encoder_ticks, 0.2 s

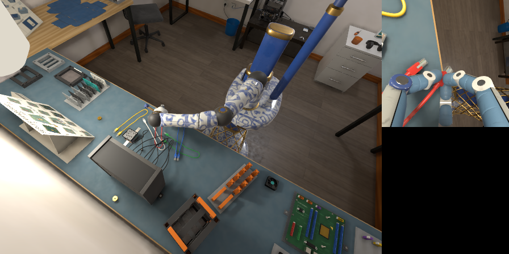R joints 8 88 -78 63 37 81 154, 366 -442 49, -65 -27 -71, -66 66 36, 6, tips 0 -14 145, 4 2 142, -12 7 146. Torso joints 514. Base. Camera 905 -47 953, -49 -18 -85, -44 89 7
2143,3046,1164,2764,2466,2968,3805,6,0,-14,145,4,2,142,-12,7,146,514,0,0,2048

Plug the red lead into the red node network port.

2140,3005,1146,2799,2442,2946,3744,0,0,-7,142,5,3,142,-5,-2,140,514,0,0,2048
